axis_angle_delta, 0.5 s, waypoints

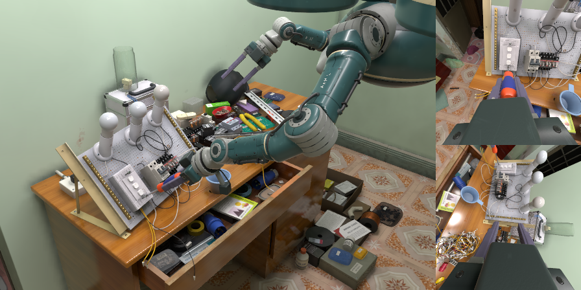R 439 96 431, 43 57 -69, 75 19 63, 42. L 347 456 277, 73 13 -67, 29 -95 13, 25. Camera -317 1025 909, 56 -65 -51, -75 -66 0

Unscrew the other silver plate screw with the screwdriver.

right position: 0.1 0.0 0.0
left position: 0.0 0.1 -0.2; rotation: -0.74 -0.15 0.66 70.0; gripper: 0.0
